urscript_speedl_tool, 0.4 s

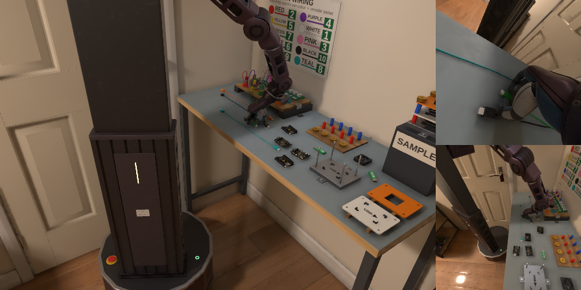R 157 643 1188, 0 100 0, -99 0 -15, 13, tips 14 22 91, 14 57 91, 5 37 61, -9 34 54, -18 33 48. Base. Camera 1446, 0 53 85, 100 -1 0

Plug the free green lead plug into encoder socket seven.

speedl(in_tool([0.000, 0.001, -0.045, 0.00, 0.00, 0.02]), a=5)
rq_move(218)
set_thumb([0.000, 0.000, 0.000])
set_index([0.001, -0.002, 0.002])
set_middle([0.000, -0.003, 0.002])
set_ring([0.000, 0.000, 0.002])
set_little([0.000, -0.001, 0.003])
set_base([0.000, 0.000, 0.000])
